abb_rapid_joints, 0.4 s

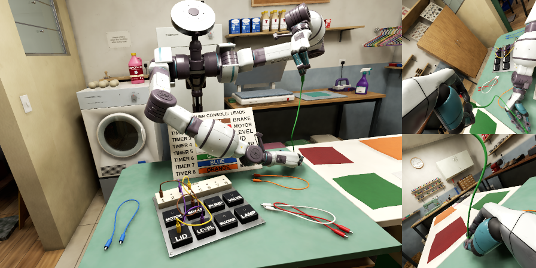R joints 95 3 -118 76 37 17 110, 570 392 35, -58 69 -44, 74 67 7, 0, tips 21 46 153, 24 73 155, 9 55 79. L joints 140 78 -100 122 83 -72 11, 608 372 424, 15 25 -96, -87 50 0, 0, tips 25 -44 133, 27 -71 135, 9 -56 78. Torso joints 511. Base. Camera 1442 -127 536, -93 8 -35, 11 99 -7
T_ROB_R: MoveAbsJ [95.0,3.3,-117.6,76.3,37.2,16.8,110.2], vmax, fine, tool0;
T_ROB_R: g_MoveTo 0.0;
T_ROB_R: Set_thumb [21.2,46.3,152.9];
T_ROB_R: Set_index [24.3,72.7,154.9];
T_ROB_R: Set_middle [8.8,55.2,78.9];
T_ROB_L: MoveAbsJ [140.0,78.1,-99.8,122.1,83.0,-71.6,10.9], vmax, fine, tool0;
T_ROB_L: g_MoveTo 0.0;
T_ROB_L: Set_thumb [24.6,-44.1,133.4];
T_ROB_L: Set_index [27.1,-70.5,135.5];
T_ROB_L: Set_middle [8.6,-56.2,78.2];
Set_torso [510.7];
Set_base [0.0,0.0,0.0];

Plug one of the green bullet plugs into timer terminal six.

T_ROB_R: MoveAbsJ [98.8,6.9,-116.3,83.0,38.0,13.3,110.6], vmax, fine, tool0;
T_ROB_R: Set_thumb [24.4,66.6,145.3];
T_ROB_R: Set_index [27.7,51.7,147.1];
T_ROB_R: Set_middle [8.8,55.2,78.7];
T_ROB_L: MoveAbsJ [132.0,83.5,-101.5,118.2,84.4,-63.1,6.0], vmax, fine, tool0;
T_ROB_L: Set_thumb [25.6,-50.6,130.2];
T_ROB_L: Set_index [28.3,-64.1,132.1];
T_ROB_L: Set_middle [8.6,-56.2,78.1];
Set_base [0.0,0.1,0.0];
